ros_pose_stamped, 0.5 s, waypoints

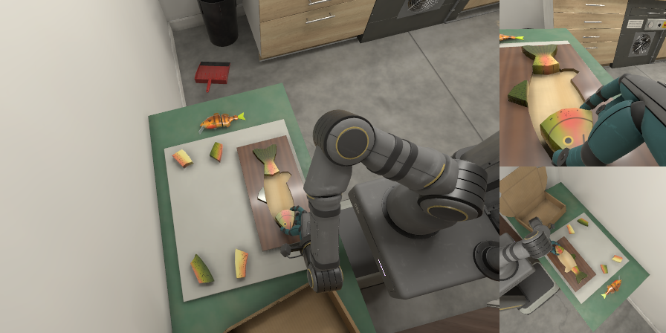R 360 -71 51, 46 -42 -78, -67 -74 1, 34, tips 13 8 105, 13 71 106, 6 38 53. Base. Camera 455 74 838, -3 -39 -92, -97 24 -7
pose: {position: {x: 0.3605, y: -0.0714, z: 0.0514}, orientation: {x: 0.881, y: -0.335, z: 0.310, w: 0.123}}
gripper: {position: 0.0339}
thumb: {thumb_x: 0.0126, thumb_y: 0.0077, thumb_z: 0.1047}
index: {index_x: 0.0127, index_y: 0.0708, index_z: 0.1055}
middle: {middle_x: 0.0056, middle_y: 0.0375, middle_z: 0.0526}
base: {forward: 0.0000, left: 0.0000, turn_left: 0.000}

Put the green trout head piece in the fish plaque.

pose: {position: {x: 0.3613, y: -0.0661, z: 0.0426}, orientation: {x: 0.881, y: -0.332, z: 0.315, w: 0.121}}
gripper: {position: 0.0190}
thumb: {thumb_x: 0.0128, thumb_y: 0.0213, thumb_z: 0.1036}
index: {index_x: 0.0135, index_y: 0.0576, index_z: 0.1046}
middle: {middle_x: 0.0056, middle_y: 0.0370, middle_z: 0.0533}
base: {forward: 0.0002, left: 0.0000, turn_left: 0.000}
